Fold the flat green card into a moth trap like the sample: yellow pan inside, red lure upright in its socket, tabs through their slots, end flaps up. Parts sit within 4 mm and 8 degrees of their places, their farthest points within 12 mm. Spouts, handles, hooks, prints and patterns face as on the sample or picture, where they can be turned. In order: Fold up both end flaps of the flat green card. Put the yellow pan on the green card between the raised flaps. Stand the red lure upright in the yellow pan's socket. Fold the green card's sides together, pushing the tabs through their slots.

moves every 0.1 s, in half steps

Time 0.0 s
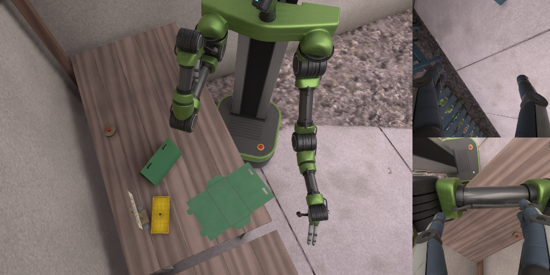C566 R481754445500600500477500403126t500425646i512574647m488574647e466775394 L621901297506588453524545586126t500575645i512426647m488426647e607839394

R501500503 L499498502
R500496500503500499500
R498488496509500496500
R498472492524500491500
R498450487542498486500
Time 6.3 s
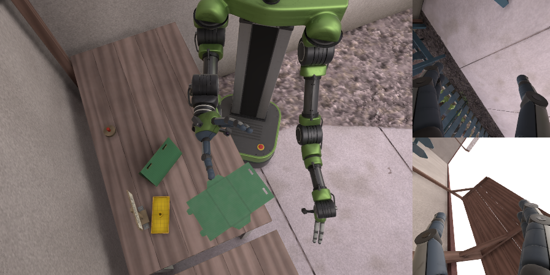C566 R507668315544458420556443560126t500425646i512574647m488574647e493766391 L621877297506588453524544586126t500575645i512426647m488426647e607817395

R498444503e500446500 L501442503e499442497
R498446503e500446500 L501444503e499442497
R498446503e500448500 L499444502e499442497
R498444503e500444500 L498442503e499442497
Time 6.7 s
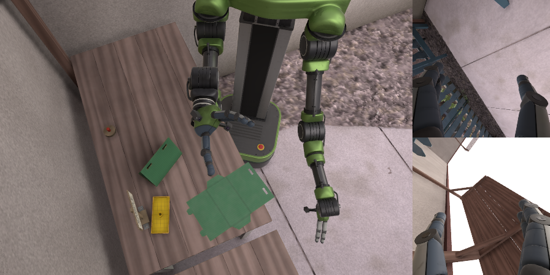C566 R507660315543458420556443560126t500425646i512574647m488574647e493757391 L622868297506588453524544586126t500575645i512426647m488426647e607809395

R498444503e500444500 L498442503e500440496
R498440503e500442500 L498440503e500438496
R499442506e500442500 L499442502e500438496
R499442506e500444500 L499442502e500440496
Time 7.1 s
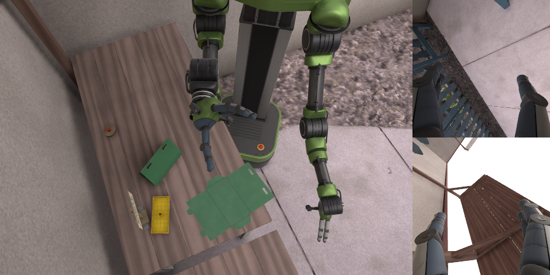C566 R507651315543458420556443560126t500425646i512574647m488574647e493748391 L622859297506588453524544586126t500575645i512426647m488426647e607800395

R498444503e500446500 L499442502e500440496
R498444503e500446500 L499442502e500440496
R498444503e500446500 L499444502e500440496
R498446503e500446500 L499444502e500440496
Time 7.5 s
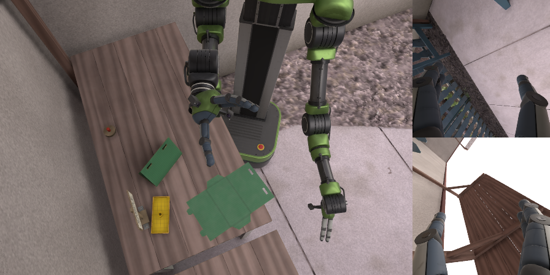C566 R507642315543458420556443560126t500425646i512574647m488574647e493739391 L622850297506588453524544586126t500575645i512426647m488426647e607791395

R498442503e498442499 L499440502e500440496
R498442503e498442499 L499440502e500440496
R497442505e498444499 L500442504e500442496
R497446505e500446500 L500444504e500442496
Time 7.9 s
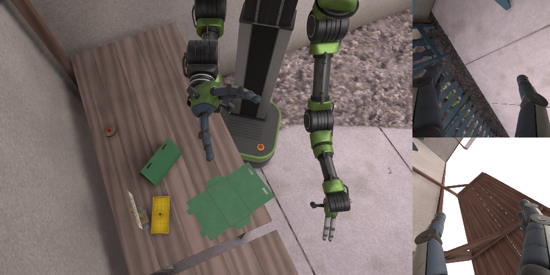C566 R507634315544458420556443560126t500425646i512574647m488574647e493731391 L622842297506588453524545586126t500575645i512426647m488426647e607782395

R499444506e500444500 L500442504e500442496
R500444504e500446500 L499444502e500440496
R500442504e500444500 L499442502e499440494
R498444503e500446500 L499444502e499440494
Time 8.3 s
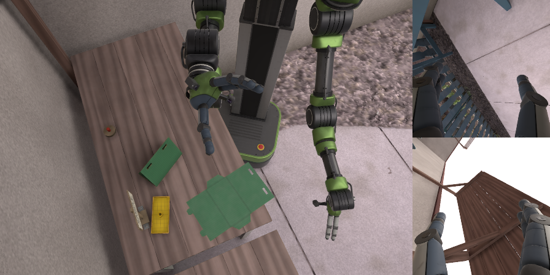C566 R507624315543458420556443560126t500425646i512574647m488574647e493722391 L622833297506588453524544586126t500575645i512426647m488426647e607774395

R498444503e498446499 L499444502e500440496
R498446503e498446499 L498444503e500440496
R498444503e498444499 L498442503e500440496
R497444505e500446500 L498442503e500440496
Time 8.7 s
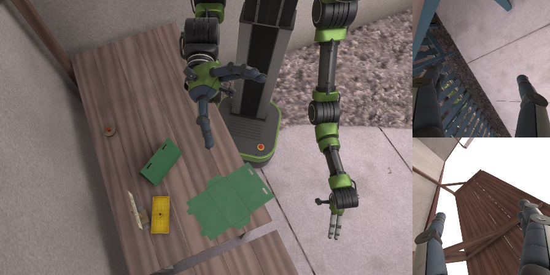C566 R507616315543458420556443560126t500425646i512574647m488574647e493713391 L622824297506588453524544586126t500575645i512426647m488426647e607765395

R497444505e498444499 L498442503e500440496
R497442505e498444499 L499442502e500440496
R498444503e500444500 L501442503e500440496
R498444503e500444500 L501442503e500440496
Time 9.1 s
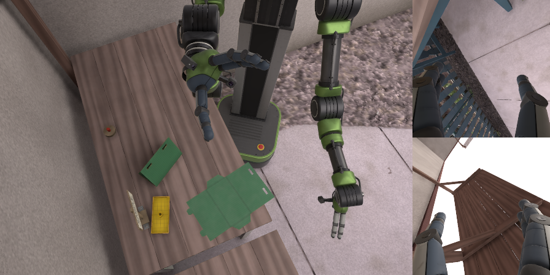C566 R507607315543458420556443560126t500425646i512574647m488574647e493704391 L622815297506588453524544586126t500575645i512426647m488426647e607756395

R500444504e500444500 L501444503e500440496
R499448506e500448500 L498446503e499440494
R499452506e499454502 L498452503e499440494
R497462505e499462502 L498460503e499446494
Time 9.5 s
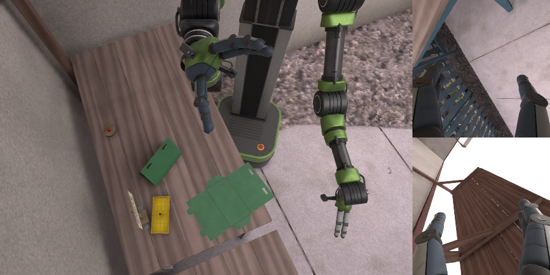C566 R507599315543458420556443560126t500425646i512574647m488574647e493696391 L622807297506588453524544586126t500575645i512426647m488426647e607747395

R498470503e499470502 L498470503e499458494
R498480503 L498480503e499472494
hold
R498494503 L499492502
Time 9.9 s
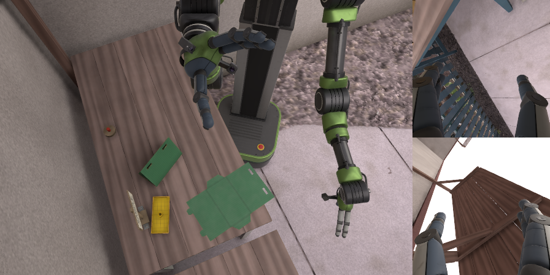C566 R507596315543458420556443560126t500425646i512574647m488574647e493693391 L621805297506588453524544586126t500575645i512426647m488426647e607742395

hold
hold
hold
R505514508503500502500 L500498512500506500500
R516536508507498507500t500504500i500496500m500496500 L500502519499512502500t500496500i500504500m500504500
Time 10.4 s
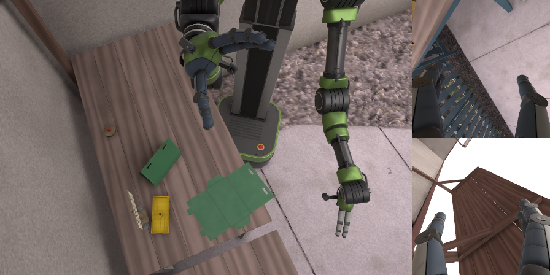C566 R507597315544459420556442560126t500425646i512574647m488574647e493693391 L622805297505588453526544586126t500575645i512426647m488426647e607742395

R534580502517496515500t500505500i500495500m500495500 L501510529499524502500t500495500i500505500m500505500
R548620494521496523500t500508500i500492500m500492500 L501514533500536504500t500491500i500508500m500508500
R560658490529494529500t500507500i500498500m500498500 L498518538500546504500i500503500m500503500
R567680487532492532500t500506502i500496501m500496501 L497518543500554504500t500494501i500505501m500505501
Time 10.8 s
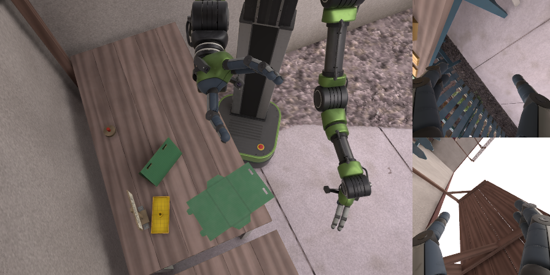C566 R515617313550475417562443554116t500434646i512567647m488567647e497701393 L621807302494588453541545579116t500566646i512433647m488433647e608747400

R571690492536490534500t500502500i500498500m500498500 L495518546499556502500t500498500i500502500m500502500
R568696497536488534500t500509499i500489499m500489499 L496516549497558501500t500491500i500511500m500511500
R567696506535486535500i500490499m500490499 L493512550498558499500t500490499i500510499m500510499
R565696509536486536500t500509499i500490499m500490499 L494510552498558499500t500490499i500510499m500510499
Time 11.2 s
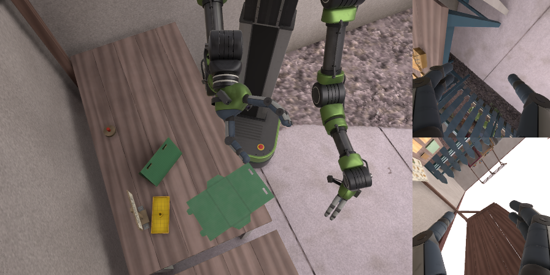C566 R527649312557501418569445547097t500443646i512557647m488557647e503716400 L620810309478588457563546562096t500557646i512444647m488444647e609752408

R563696515537484535500t500511500i500488500m500488500 L493510554499558497500t500489500i500511500m500511500
R562696522537484535500t500512500i500488500m500488500 L494510555498558496500t500488500i500512500m500512500
R560698528537482535500t500512500i500488500m500488500 L493508557499558494500t500488500i500512500m500512500
R559698534537482535500t500512500i500488500m500488500 L493506557497558493500t500488500i500512500m500512500
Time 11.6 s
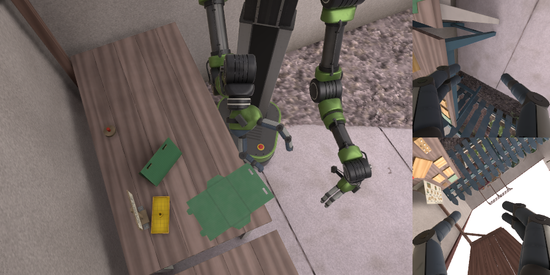C566 R537681315561529426575450543071t500456645i512543646m488543646e507728408 L619812318467588465580545538070t500543646i512457647m488457647e609756416

R557696542537480535500t500512500i500488500m500488500 L494506560498558492500t500488500i500512500m500512500
R555696548537480535500t500512500i500488500m500488500 L494506560499558490500t500488500i500512500m500512500
R553694556536478536500i500492500m500492500 L495504562500558488500t500492500i500508500m500508500
R549694561536476536500t500507498i500494499m500494499 L495504562500560488500t500493498i500506499m500506499
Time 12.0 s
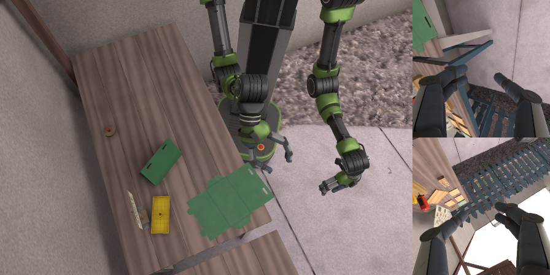C566 R546713323561554442579456542046t500468646i512531647m488531647e511738418 L619813327462589476591541510046t500531646i512469647m488469647e608760424

R547690569535474535500t500503500i500497500m500497500 L496504563501560487500t500497500i500503500m500503500
R546690575535474535500t500505499i500496499m500496499 L498504564499560486500t500495499i500504499m500504499
R544688581535472535500t500512497i500491498m500491498 L498504564501560484500t500488497i500509498m500509498
R543686587535472535500t500501500i500499500m500499500 L498504564501560484500t500498500i500502500m500502500
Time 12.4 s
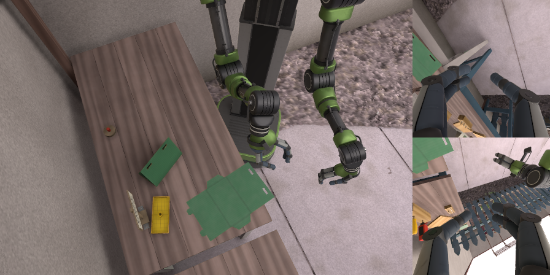C566 R554745334555575463581463546031t500477643i512525645m488525645e514746428 L618814338463592489592534480031t500523644i512475645m488475645e607763432

R538684594535470535500t500507499i500494500m500494500 L500504566502560482500t500494499i500506500m500506500
R533682600532468536500t500495502i500502501m500502501 L501504564503560480500t500506502i500498501m500498501
R528680607532466536500i500502501m500502501 L501504564503560480500i500498501m500498501
R525676612532464536500i500503501m500503501 L501504564504562479500
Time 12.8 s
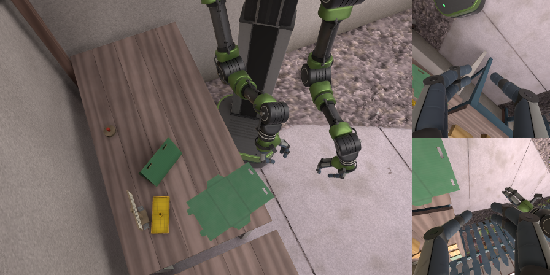C566 R559774350543589487578470554035t500474645i512526646m488526646e515753438 L619815348471596501583525450035t500526645i512474646m488474646e605765440

R521674619532464536500t500497501 L502504565502562478500
R517670621529462537500 L503502563503562476500
R512662622526462535500 L503502560503560476500
R508646617523462531500 L502500555504556479500
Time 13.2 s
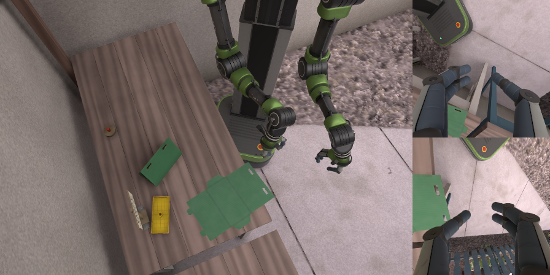C566 R562802370525596509571475565038t500472646i512527647m488527647e516757448 L620816358486598510564517425037t500527645i512473647m488473647e604766450

R502614595519468523500 L502500543503544483500
R499580570513478517500 L500498531503532488500
R498544541508486510500 L498498518
R497520520504494505500
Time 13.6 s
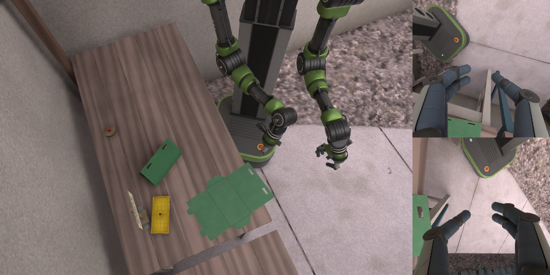C566 R562815381514597519565477572038t500472646i512527647m488527647e516759454 L620816362495599513551514415037t500527645i512473647m488473647e603766455

L500498504
hold
hold
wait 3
R499498502 L497498505
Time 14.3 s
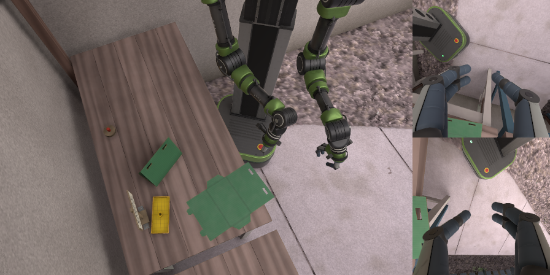C566 R562815381513597520565476573038t500472646i512527647m488527647e516759454 L620816363495599513551514415037t500527645i512473647m488473647e603766456

hold
hold
hold
hold
B501501497
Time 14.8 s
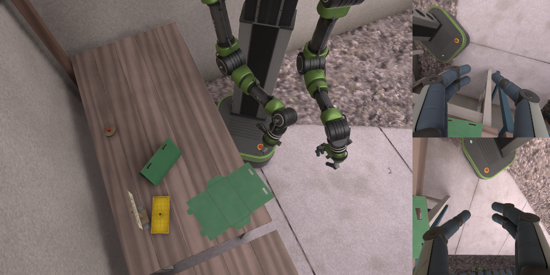C566 R562815381513597520565476572038t500472646i512527647m488527647e516759454 L620816363495599513551514415037t500527645i512473647m488473647e603766456

B504504489
B509508477
B514513464
L499500497 B519517453
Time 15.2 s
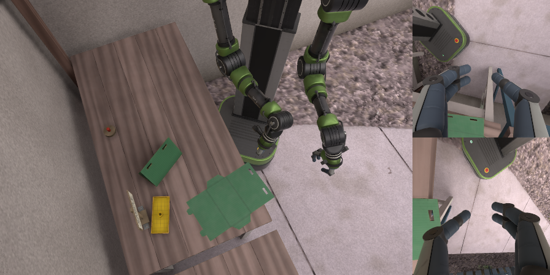C566 R557815378515597518569477569038t500472646i512527647m488527647e516759452 L614816356496599513546514412037t500527645i512473647m488473647e603766449

B523520443
B526522434
B528524427
B531526422
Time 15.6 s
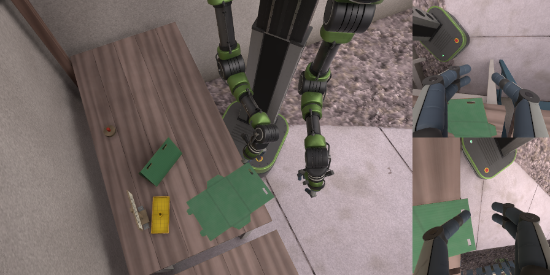C566 R540815364518597515582477552038t500472646i512527647m488527647e516759447 L592816331499599514526514405037t500527645i512473647m488473647e600766429

B532527420
B532527419
B531526421
B530525424
